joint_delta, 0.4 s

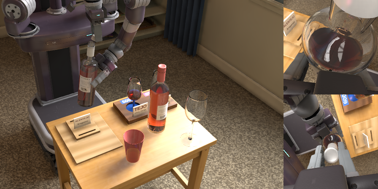R joints -51 6 8 124 -2 37 -28, 263 49 792, 7 4 -100, 98 -17 6, 30. L joints 0 43 51 114 -67 -69 -30, 261 -1 597, 15 -86 -49, -98 -18 0, 75. Torso joints 467. Base. Camera 1357 -473 1416, -66 46 -60, 54 84 5

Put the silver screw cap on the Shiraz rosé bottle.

R498507510504488489511490 L504499500501495498499491 B500500500
